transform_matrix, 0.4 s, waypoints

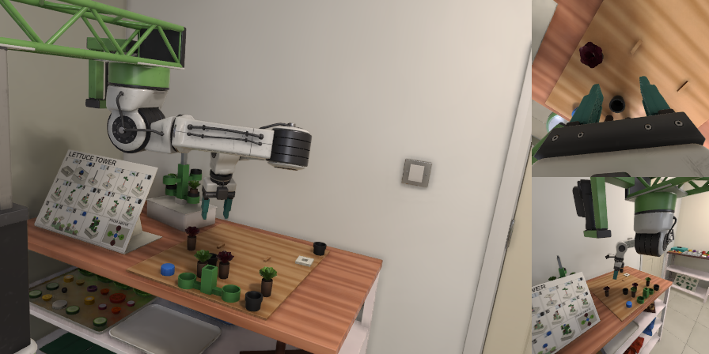R 643 -48 154, 16 17 -97, 74 -68 0, 61. Base. Camera -458 -707 570, 89 40 -21, 43 -90 10
matrix: 0.656 0.737 0.163 0.643 0.717 -0.676 0.172 -0.048 0.237 0.004 -0.972 0.154; gripper: 0.061
base: 0.000 0.000 0.000

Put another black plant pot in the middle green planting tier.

matrix: 0.694 0.708 0.127 0.569 0.697 -0.706 0.124 -0.087 0.177 0.002 -0.984 0.078
